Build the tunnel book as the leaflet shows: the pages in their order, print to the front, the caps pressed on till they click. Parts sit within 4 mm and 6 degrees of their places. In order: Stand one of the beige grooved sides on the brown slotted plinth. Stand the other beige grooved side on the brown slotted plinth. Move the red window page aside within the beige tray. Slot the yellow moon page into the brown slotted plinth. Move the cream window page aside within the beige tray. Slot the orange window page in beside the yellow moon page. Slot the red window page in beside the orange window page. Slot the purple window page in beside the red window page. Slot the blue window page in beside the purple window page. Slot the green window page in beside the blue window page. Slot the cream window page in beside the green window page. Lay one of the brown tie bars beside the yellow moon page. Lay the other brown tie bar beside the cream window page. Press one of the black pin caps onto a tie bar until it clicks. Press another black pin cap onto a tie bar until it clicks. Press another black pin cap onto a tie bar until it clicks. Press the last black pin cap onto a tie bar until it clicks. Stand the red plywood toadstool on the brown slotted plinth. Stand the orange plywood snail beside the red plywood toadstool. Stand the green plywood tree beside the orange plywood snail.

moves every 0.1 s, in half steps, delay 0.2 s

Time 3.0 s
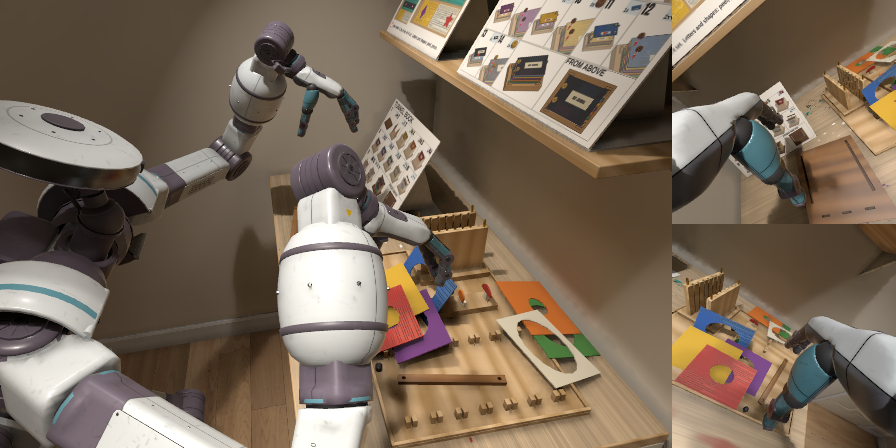C533 R524621403501600500599499517119t521487652i530630654m506630655e489636307 L491601538501600500401501484119t521514652i530370654m506370654e409636575

hold
Le486488507
Le467472517
Le455462521
Le453460520
Le451458520
Le455460517
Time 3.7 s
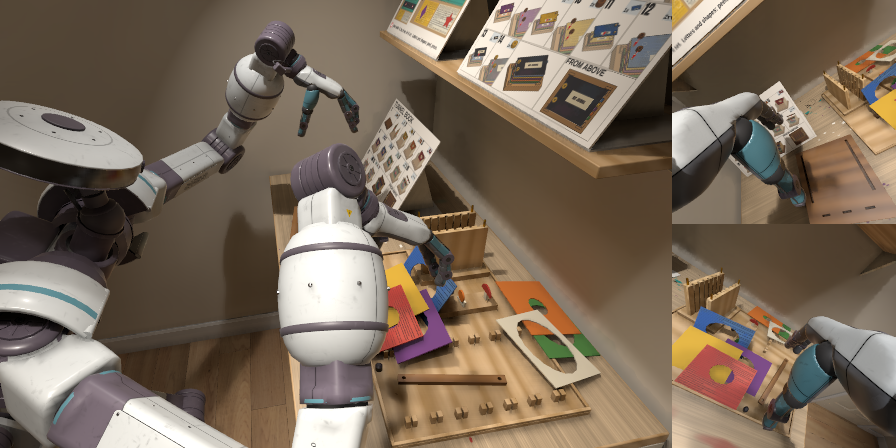C533 R524620403501600500599499517119t521487652i530630654m506630655e489636307 L491601537501600501401501484119t521514652i530370654m506370654e401629579

Le458462514
Le461462511
Le464468509
L499500502e467472508
Le469474507
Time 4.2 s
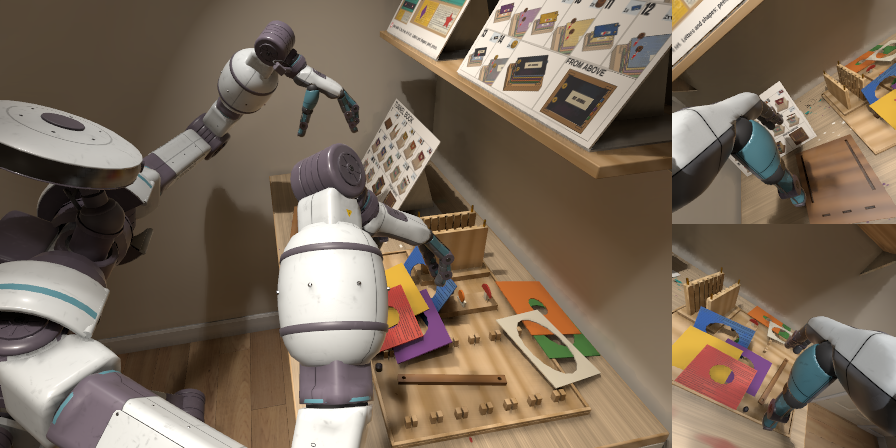C533 R524620403501600500599499517119t521487652i530630654m506630655e489636307 L491600537501600501401501484119t521514652i530370654m506370654e391619582

Le474474505
Le473470504
Le477476504
Le477476504
Le481480503
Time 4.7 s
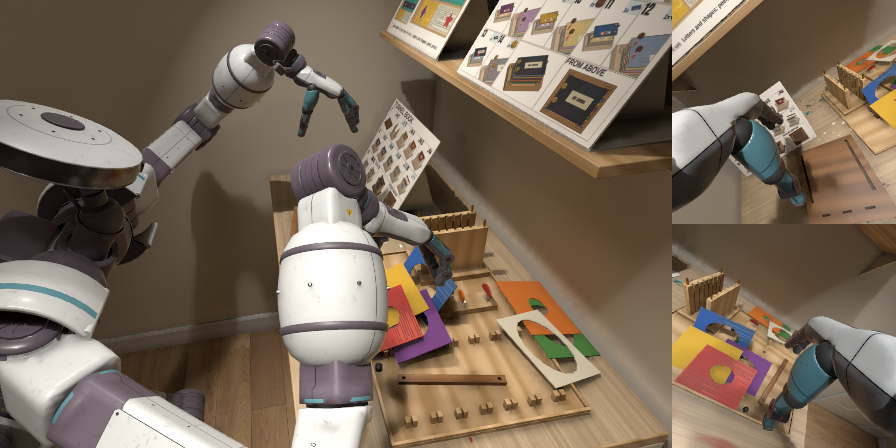C533 R524620403501600500599499517119t521487652i530630654m506630655e489636307 L491600537501600501401501484119t521514652i530370654m506370654e384611583

Re501498498 Le482480502
Le483482500
Le483482500
Le483480500
hold
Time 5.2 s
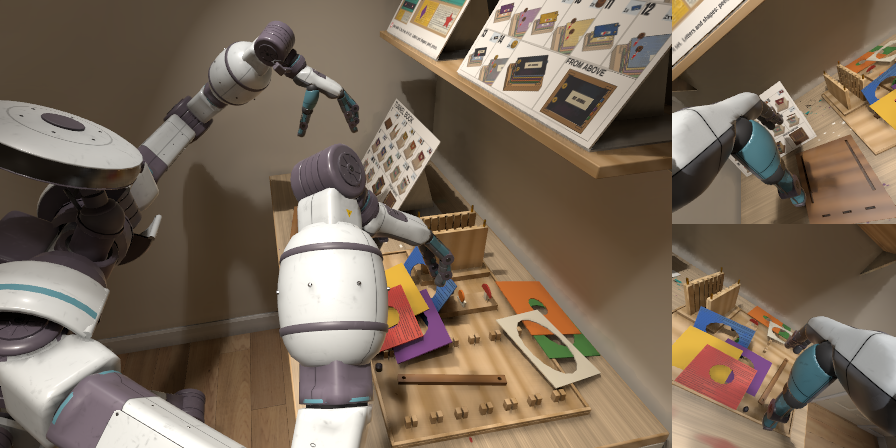C533 R524620403501600500599499517119t521487652i530630654m506630655e489635306 L491601537501600500401501484119t521514652i530370654m506370654e380606583

Le487486499
Le483480500
hold
hold
hold
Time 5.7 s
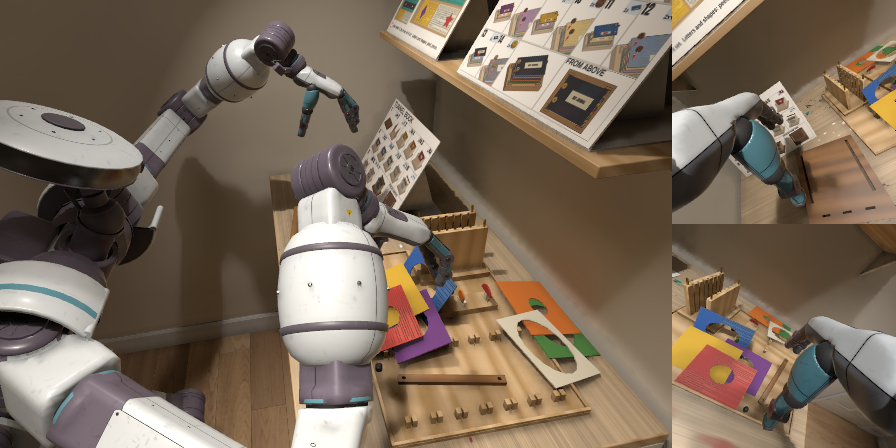C533 R524620403501600500599499517119t521487652i530630654m506630655e489635306 L491600537501600500401501484119t521514652i530370654m506370654e377601583

hold
L519508490496490494500t500498501i500502501m500502500
L539520479491478490500t500495501i500506501m500506500
L561532466489466485500t500491501i500509501m500509500
L580540456487456480500t500490501i500509500m500511500e548496493
L589544449485452477500t500490500i500509500m500511500e562494490
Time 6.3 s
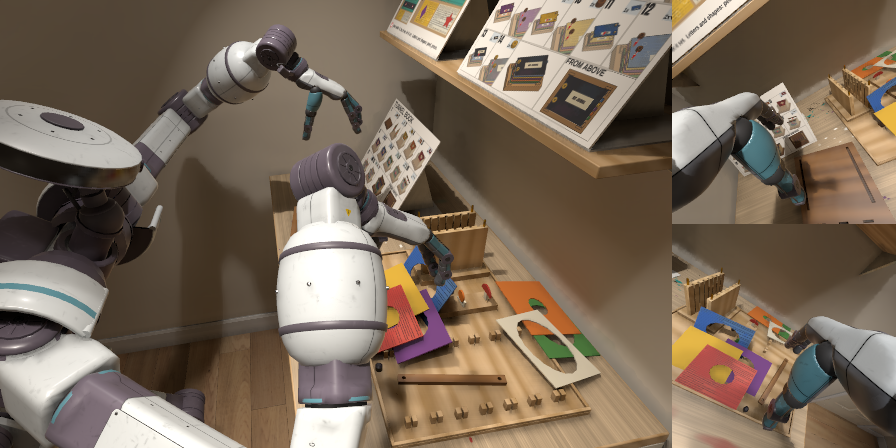C533 R524620403501600500599499517119t521487652i530630654m506630655e489635306 L497603534506600496404505473114t522510653i530375655m506374654e381602583

L592544448484450474500t500490500i500510500m500511500e578494483
L592544446484448474500t500489500i500510500m500511500e590498480
L592548446484450474500t500489500i500511500m500511500e599500472
L593548444485450473500t500489500i500511500m500511500e606500465
L593548444484448474500t500490500i500511500m500511500
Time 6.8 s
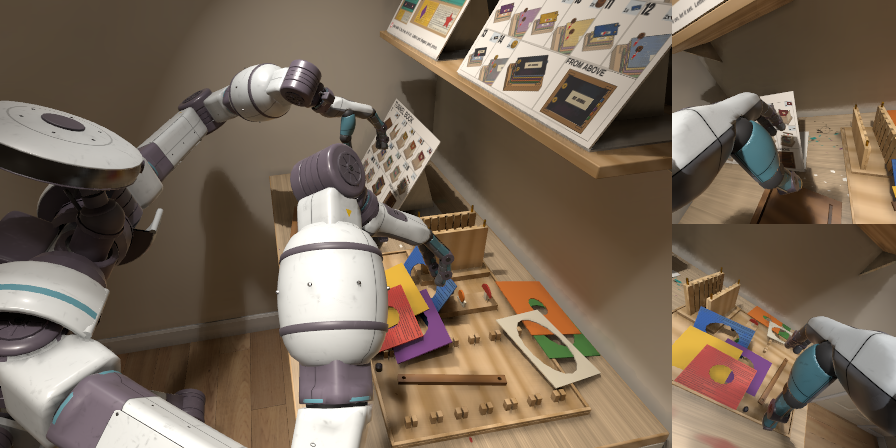C533 R524620403501600500599499516119t521487652i530630654m506630655e489635306 L522614521530595489429515432081t522493653i530391655m506391654e403600578

L594548442484448474500t500490500i500511500m500511500
L594548442484448474500t500491500i500511500m500511500e628516432
L594548442486448475500t500491500i500505500m500505500e628518421
L592546442486450475500t500492500i500505500m500505500e625528412
L589546445486452475500t500498499i500504499m500502499e617534406
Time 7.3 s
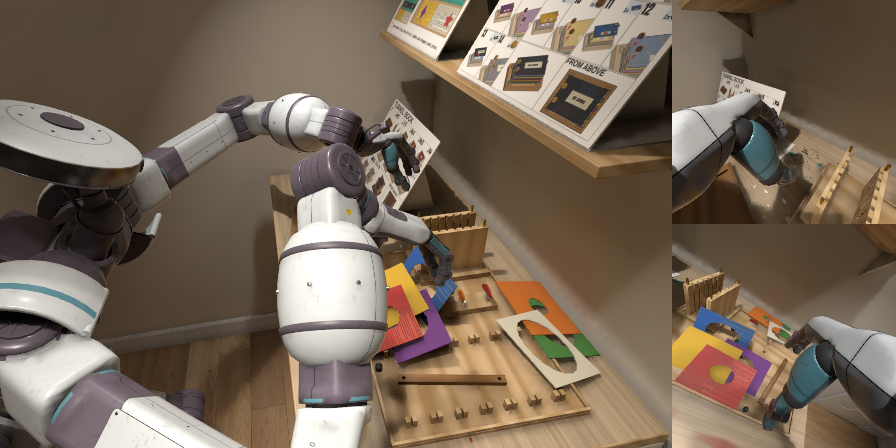C533 R524621403501600500599499516119t521487652i530630654m506630655e489635306 L548627506555583495472513405048t522478653i530409655m506409655e435604562

L583542449487454478500t501489498i500512498m500507499e601530407
L564532459490464483500t500499500i500501500m500502500e576524422
L543522472494476487500t500496500i500502500m500501500
L520510487497486492500t499503501i500495501m500498501
hold
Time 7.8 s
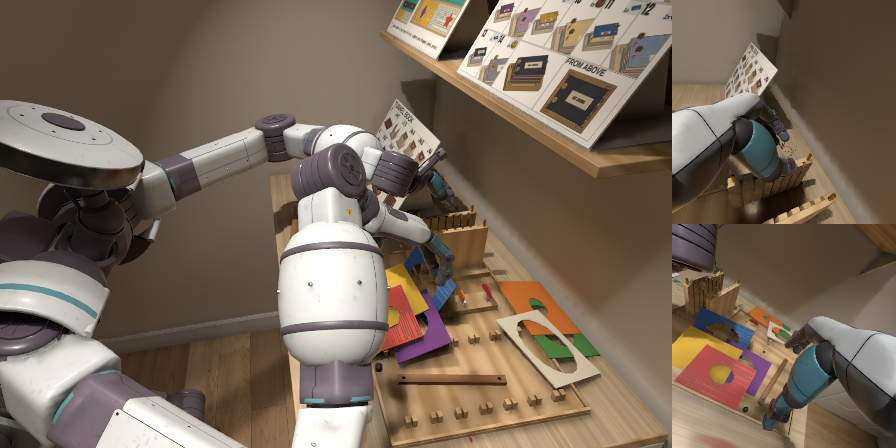C533 R525621402501600500599499516119t521487652i530630654m506630655e489635306 L570637494569572509512502401033t522469653i530416654m506414654e459611541

hold
hold
hold
hold
hold
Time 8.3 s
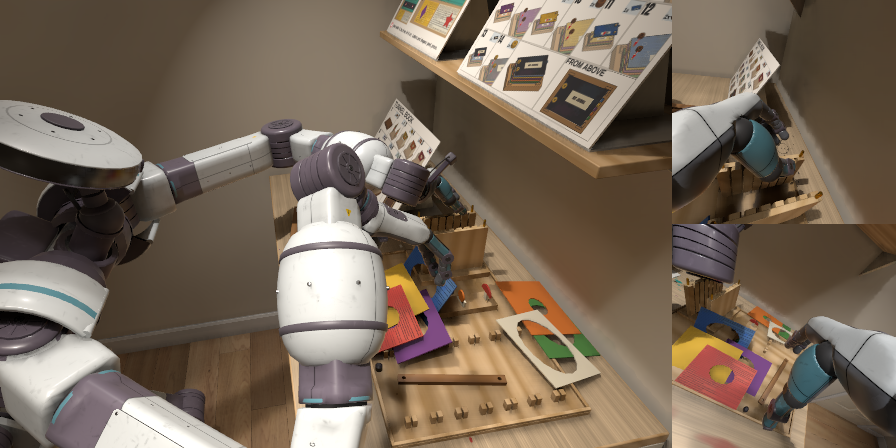C533 R524621403501600500599499517119t521487652i530630654m506630655e489635306 L571637493570570512516500401037t521471653i530413655m506413655e460612540

hold
L501516496499502502500
L503532493
L503540493
L501542496e500514500
L500540500
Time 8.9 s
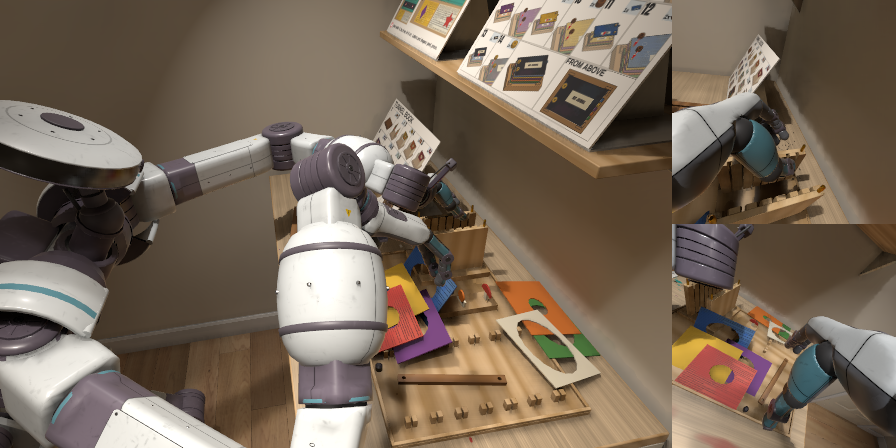C533 R524621403501600500599499517119t521487652i530630654m506630655e489635306 L572643492570571511515500401037t521471653i530413655m506413655e460615539

L497530501
L498518499
L500506500
hold
Lt500497500i500502500m500502500
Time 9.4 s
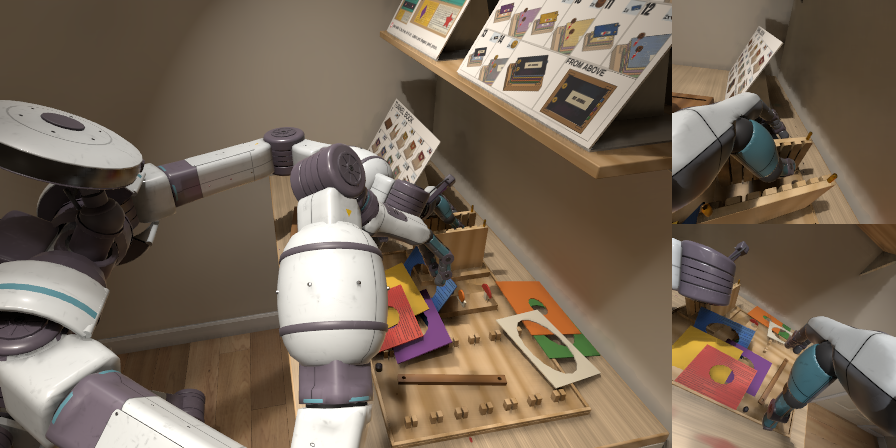C533 R524621403501600500599499517119t521487652i530630654m506630655e489635306 L572650492570571511515500401037t521471653i530413655m506413655e460618539

Lt500494500i500505500m500505500
Li500505500m500505500
Lt500495500i500505500m500506500
Lt500496500i500505500m500506500
Lt500496500i500505500m500506500
Lt500496500i500505500m500506500
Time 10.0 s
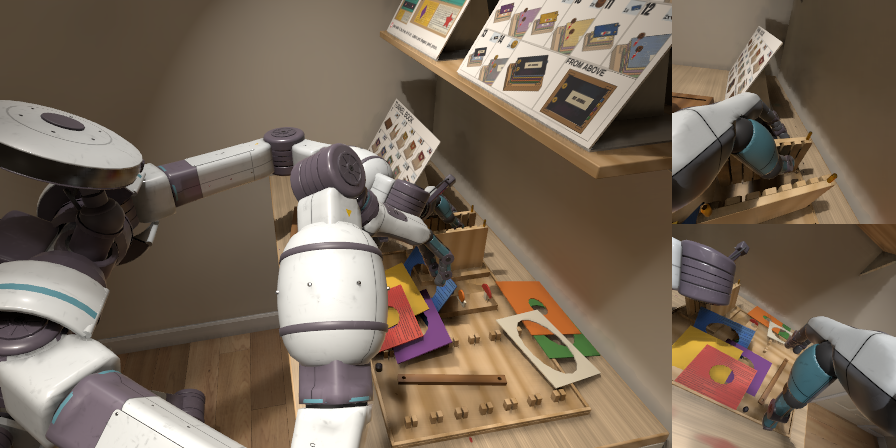C533 R524621403501600500599499517119t521487652i530630654m506630655e489635306 L572649492570571511515500401023t522464653i530420655m506420655e460618539

Lt500496500i500505500m500506500
Lt500496500i500505500m500506500
Lt500496500i500506500m500506500
Lt499500500i500506500m500501499
Lt500498500i500501500m500502499
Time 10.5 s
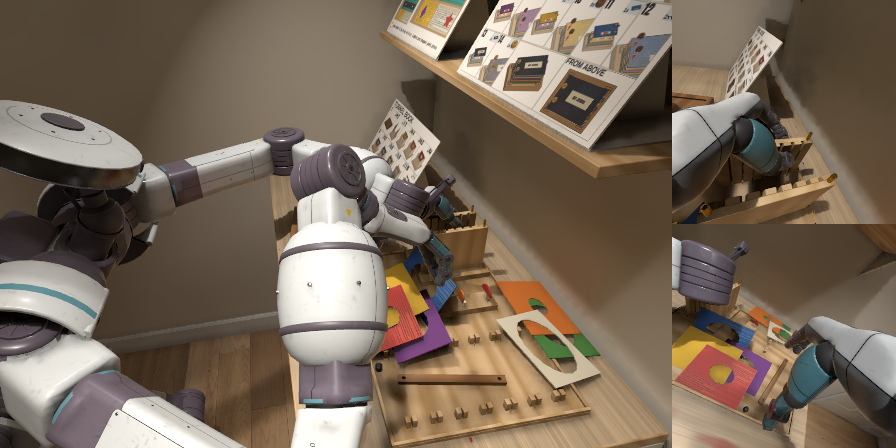C533 R524621403501600500599499517119t521487652i530630654m506630655e489635306 L572649492570571511515500401011t522459654i530427655m506428656e460618539

Lt501487496i500506497m500505497
Lt502476492i500512495m500508497
Lt503470488i499517492m501511495
Lt503472489i499517493
Li499518493
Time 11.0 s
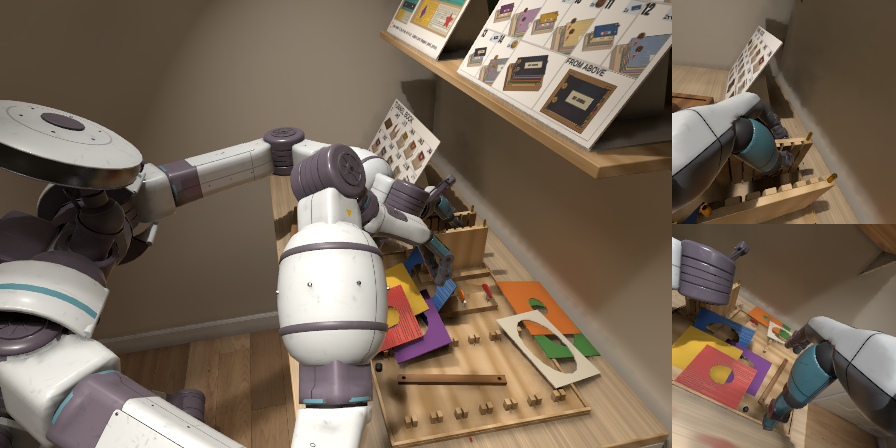C533 R524621403501600500599499517119t521487652i530630654m506630655e489635306 L572650492570571511515500401008t522457653i530429654m506429655e460618539

L500498500
L500486500
L500470500
L495458502e499476502
L487454512499502502500
L459468538497504501500
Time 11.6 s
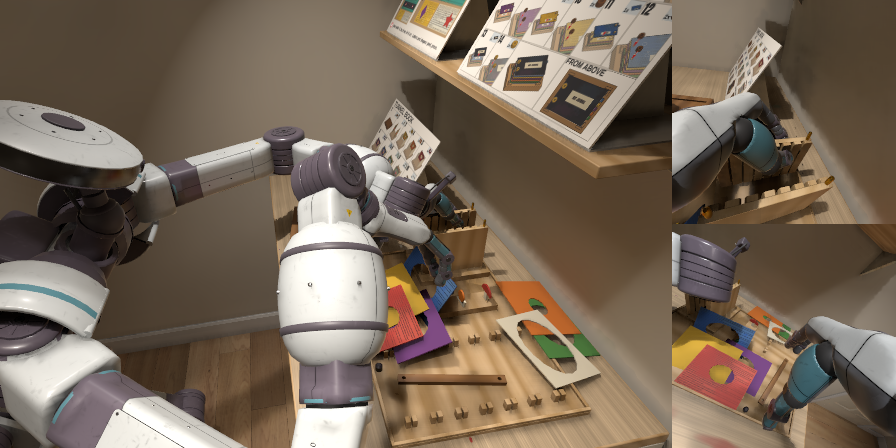C533 R524621403501600500599499517119t521487652i530630654m506630655e489635306 L572646492570571511515500401008t522457653i529429654m506429655e460615539

L433488566495504502500e431498576
L417498585493504502500e411502590
L412498588493504502500e401502588
L410500585492506503500e391504586
L410500585494506504500e387502578
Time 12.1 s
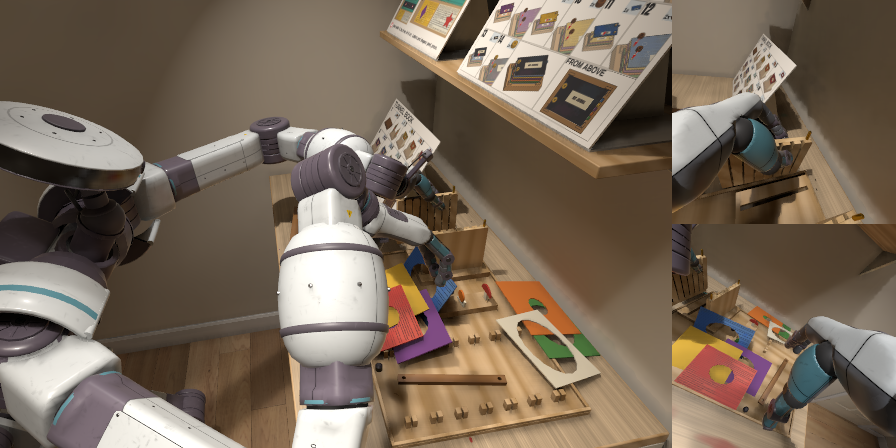C533 R524621403501600500599499517119t521487652i530630654m506630655e489635306 L557640506570572506512497401007t522457653i529429654m506429655e441614558

L410500585494506504500e381500571
L412498586492506503500e373498566
L412500588492504503500e370502558
L410500587492504503500e364500550
L410500585492506503500e359498541
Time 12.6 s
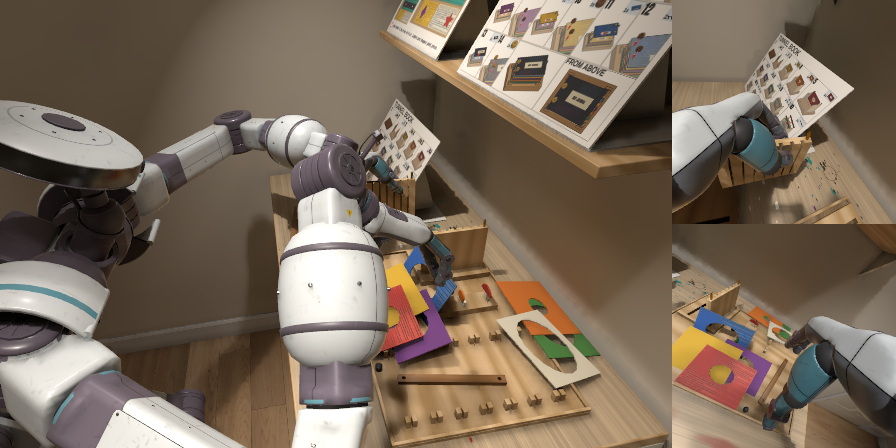C533 R524621403501600501599499517119t521487652i530630654m506630655e489635306 L532640529568573498506491401007t522457653i529429654m506429655e408614577

L413498584494506504500e363498530
L417500579494506504500e370500520
L426500572495504502500
L442502554495504502500
L462500537
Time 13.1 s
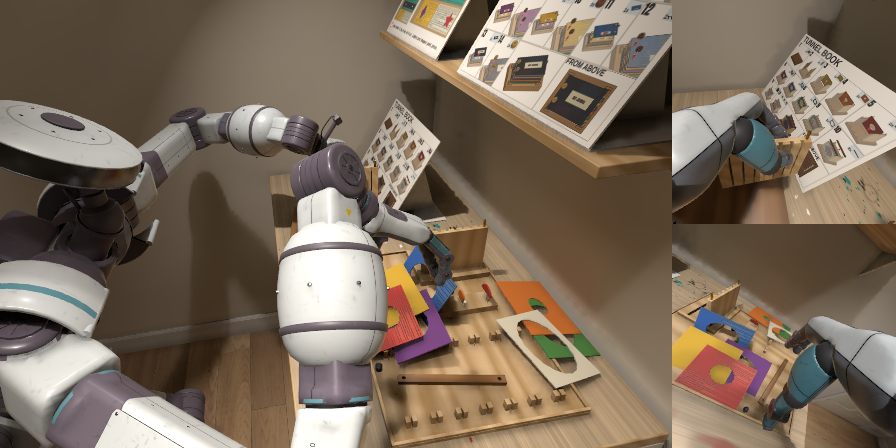C533 R524620403501600500599499517119t521487652i530630654m506630655e489635306 L509641551566574490502485401007t522457653i529429655m506429655e372614584

L482500519
hold
hold
hold
L500498500
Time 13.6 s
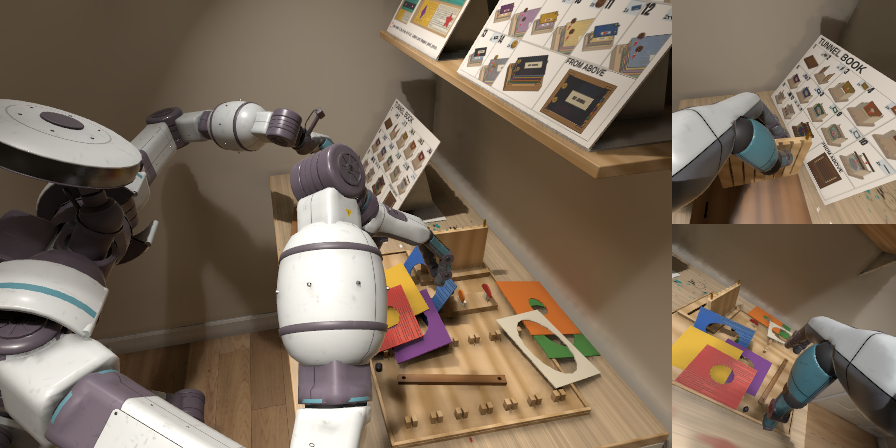C533 R524621403501600500599499517119t521487652i530630654m506630655e489635306 L502641558565575488501484401007t522457653i529429655m507429655e364614584

hold
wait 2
L501502498
L501506496503498503500
L501508496506498507500
L501508496508498507500
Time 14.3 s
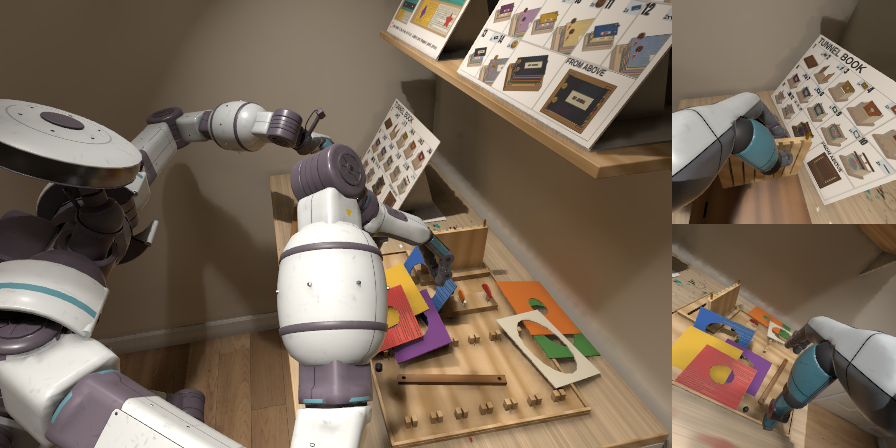C533 R524621403501600500599499517119t521487652i530630654m506630655e489635306 L502642558565575489501485401007t522457653i529429655m507429655e365614584

L501508496
L501508498
hold
L499500502
L500500504
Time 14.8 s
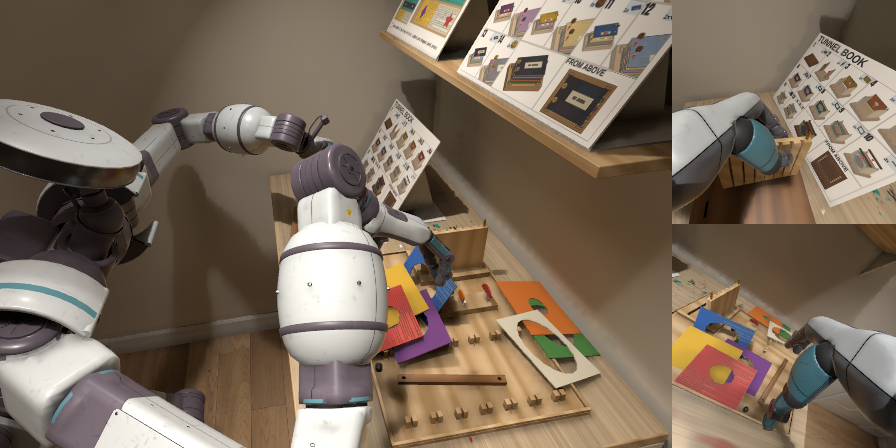C533 R524621403501600500599499517119t521487652i530630654m506630655e489635306 L502644557563578492503488401007t522457653i529429655m507429655e367614584

L500502506
L499502502504500501500
L500500496508500501500
L500500489509500499500
L501502487511500500500
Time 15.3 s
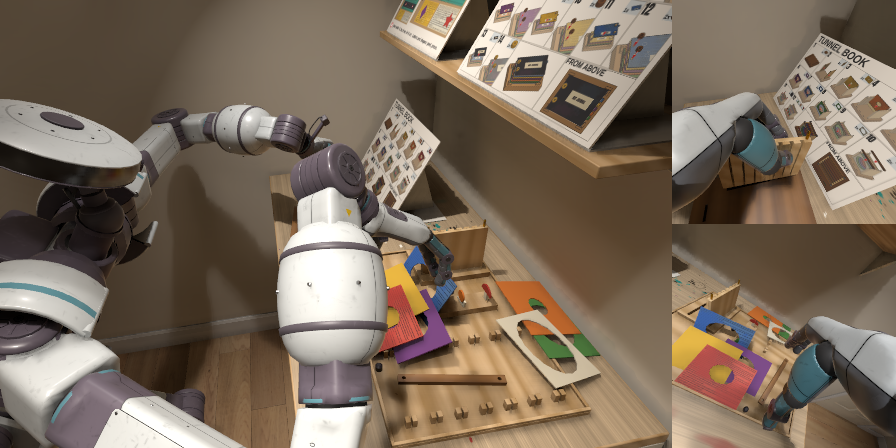C533 R524621403501600500599499517119t521487652i530630654m506630655e489635306 L502645558562578494503491400007t522457653i529429655m507429655e368615584

L501502487513500501500
L501502487510500502500
L499502487510500502500
L499504487512500498500
L499504487509500495500
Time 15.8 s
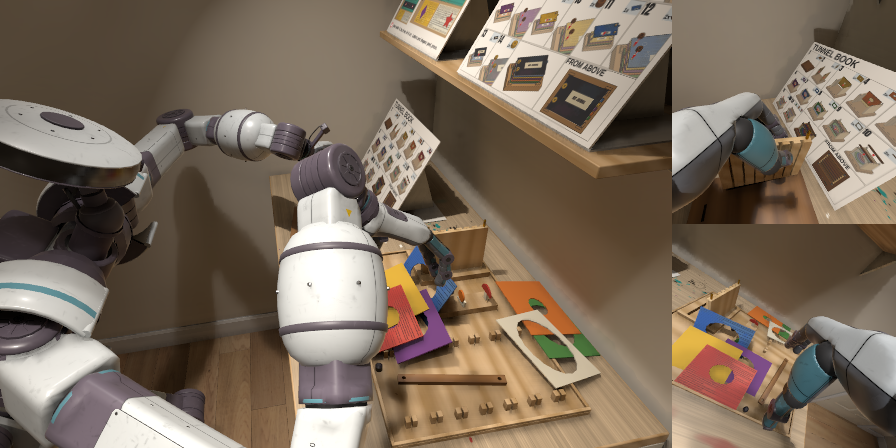C533 R524621403501600500599499517119t521487652i530630654m506630655e489635306 L502645555562578502502501400007t522457653i529429655m507429655e372615584

L497506492506500491500
L493506497504500491500
L492508499500500494500
L494508500
L498510499
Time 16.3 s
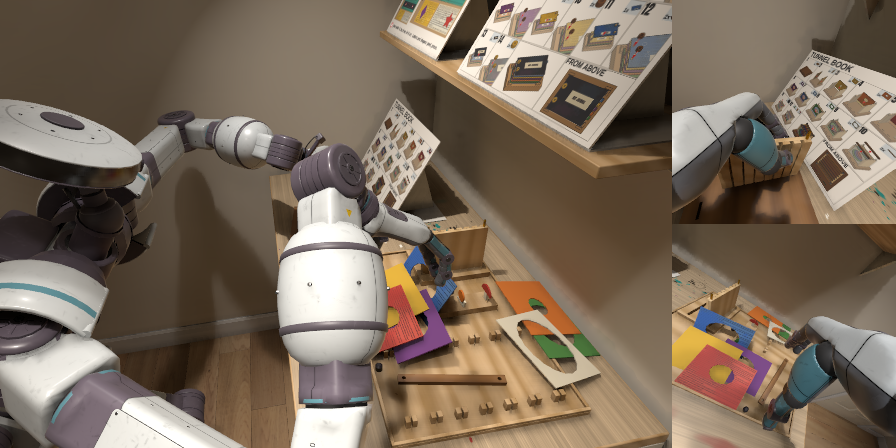C533 R524621403501600500599499517119t521487652i530630654m506630655e489635306 L501647553567574506503506400007t522457653i529429655m507429655e370616584

L499510497500500500500
L498506499
L500502500
hold
hold
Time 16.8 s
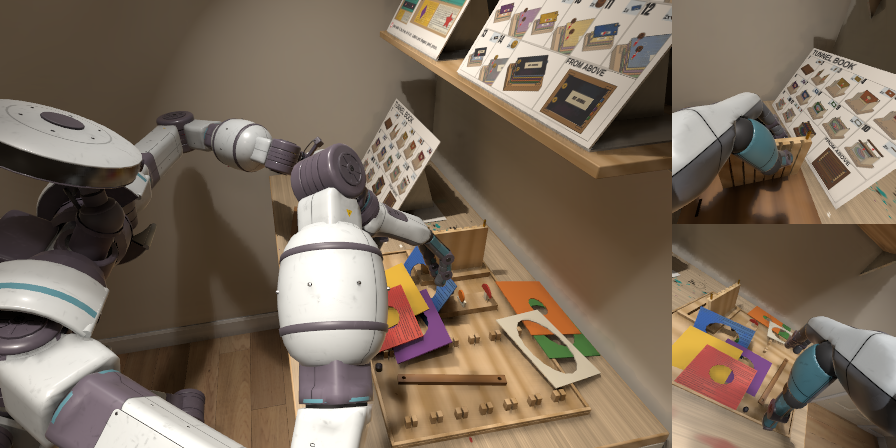C533 R524621403501600500599499517119t521487652i530630654m506630655e489635306 L501649553568574506503506400007t522457653i529429655m507429655e370617584

L500502500t502478492i500516493m500509496
Lt501490497i500507497m500504498
Lt500501500i500499500m500499500
L500502500500500500500
Li500499500m500499500
Lt500500499m500499500
L500500500t500502500i500498500m500498500
Lt500506500i500494500m500493500
Lt500510500i500490500m500491499
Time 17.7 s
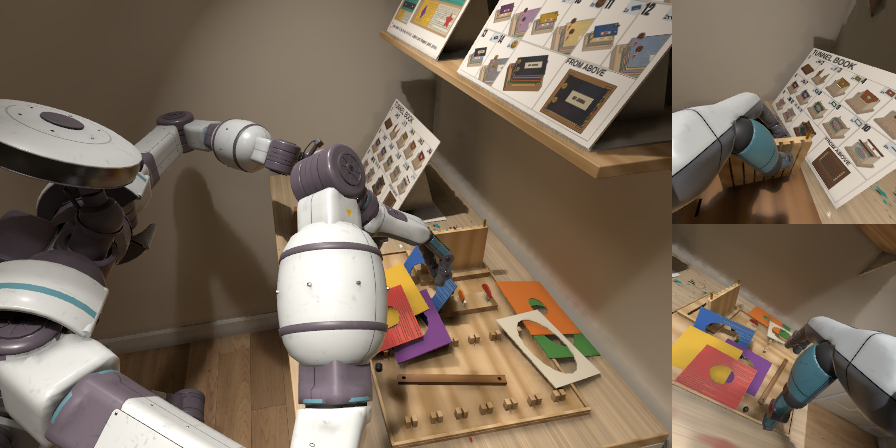C533 R524621403501600500599499517119t521487652i530630654m506630655e489635306 L501649553567574506503506400013t522460653i529426655m506426655e370617584

Lt500507500i501492500
Lt500503500i501496500
hold
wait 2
L500482500t500502500i500497500m499497500
L500464500t500504500i500496500m499496500
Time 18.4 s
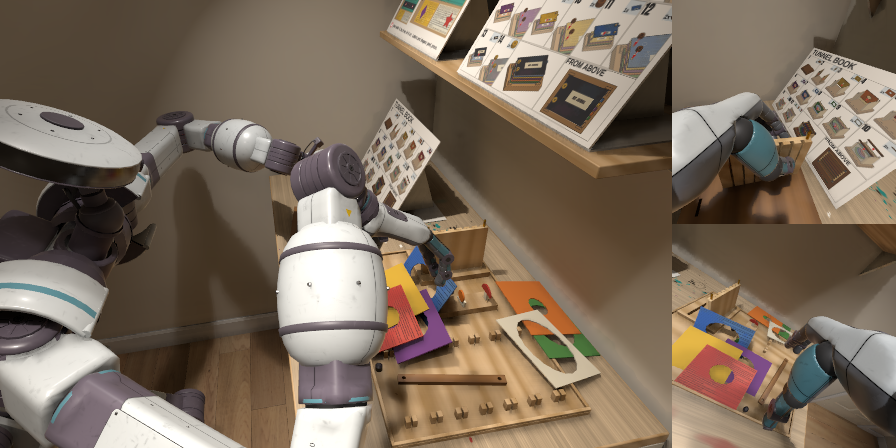C533 R524621403501600500599499517119t521487652i530630654m506630655e489635306 L501649553568574506503506400030t522468653i530417655m506417654e370617584

L500448500
L500442500m500498500
L500450500
L502464501e504488501
L502480501
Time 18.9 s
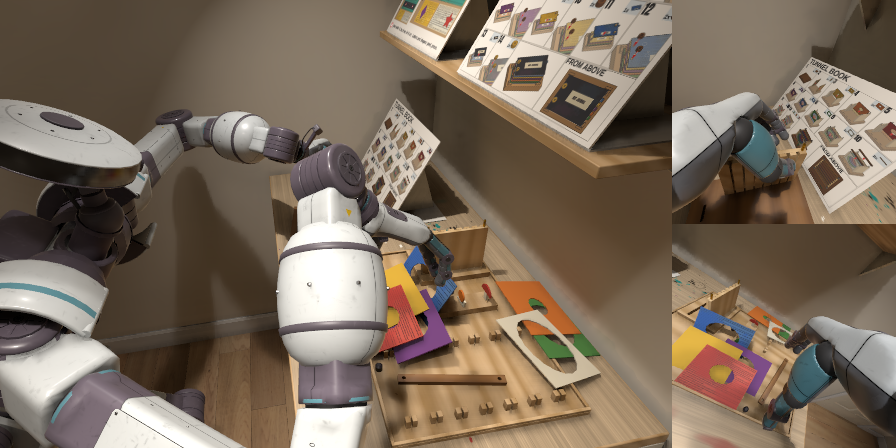C533 R524621403501600500599499517119t521487652i530630654m506630655e489635306 L501637553568573506503506400037t521471653i530413655m505413654e371615584

hold
hold
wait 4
L501500498
L504498489501504503500
L509494471502512507500
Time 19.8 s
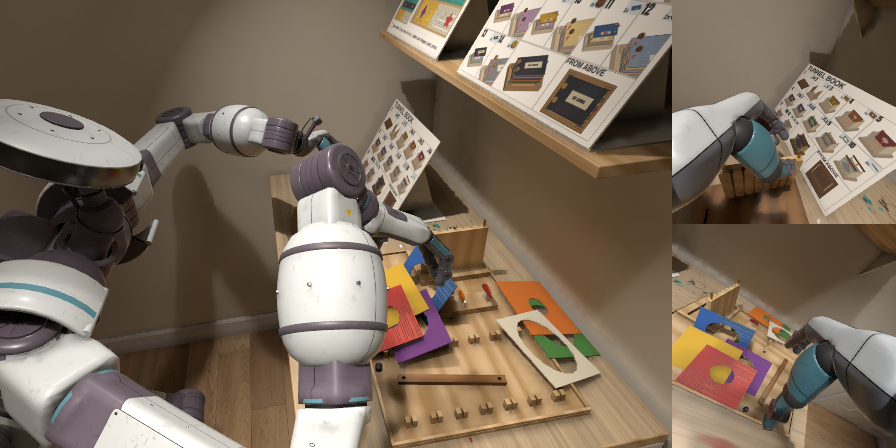C533 R524621403501600500599499517119t521487652i530630654m506630655e489635306 L501634553568574506503506400038t521471653i530413655m506413654e371614584

L515488450501518513500
L519482430503526519500
L522478412505534521500
L520472396508542524500e566480492
L514466383511548528500
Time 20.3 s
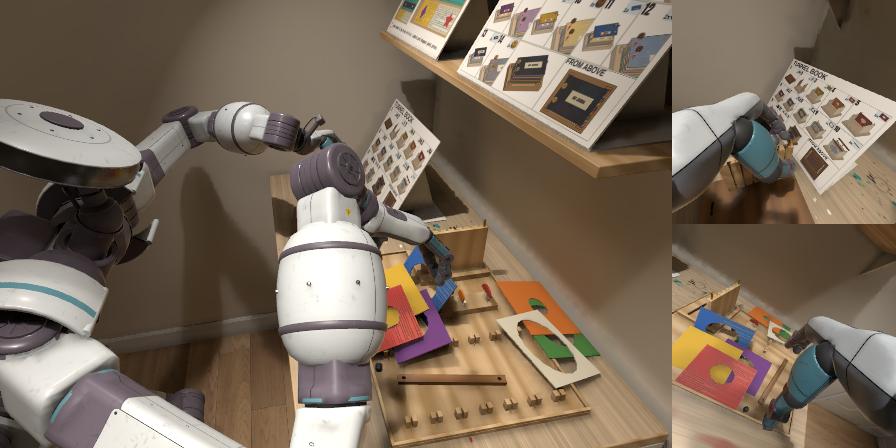C533 R524621403501600500599499517119t521487652i530630654m506630655e489635306 L504631540559581497486507401038t521471653i530413655m506413654e382613583

L505462373512554529500
L496460367512560529500
L486458367515562527500
L475456372518562526500
L468458380518562524500
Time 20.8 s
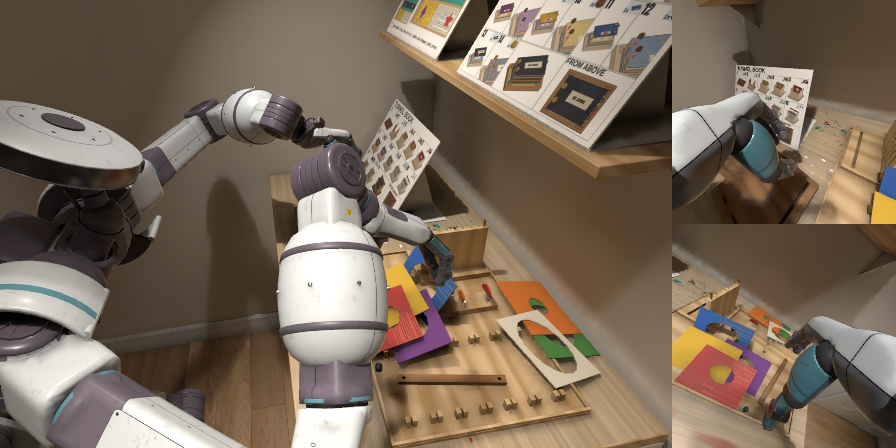C533 R524621403501600500599499516119t521487652i530630654m506630655e489635306 L504622506532594486439509421038t521471653i530413655m506413654e404606578

L464462391517560522500
L462466405517554517500
L462470423516548515500
L466476439513540511500
L474482457509530510500
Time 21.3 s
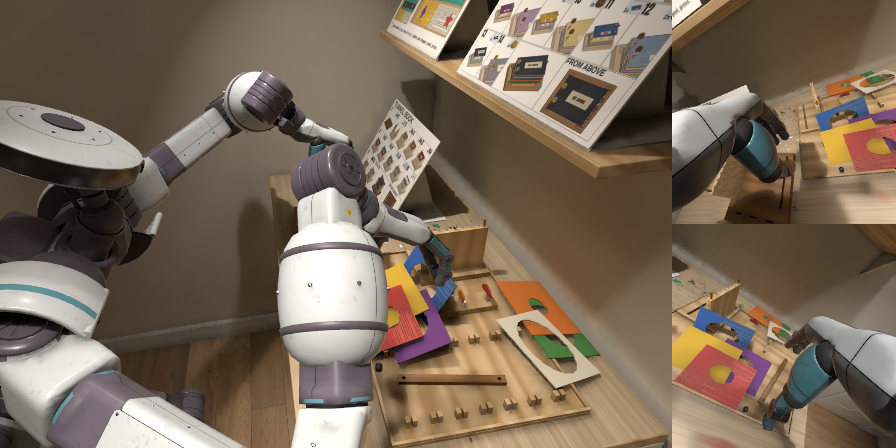C533 R524621403501600500599499517119t521487652i530630654m506630655e489635306 L494613477507600494406504465038t522471653i530413655m506413654e422597569

L484488474504518506500
L494496489501508503500
hold
hold
hold
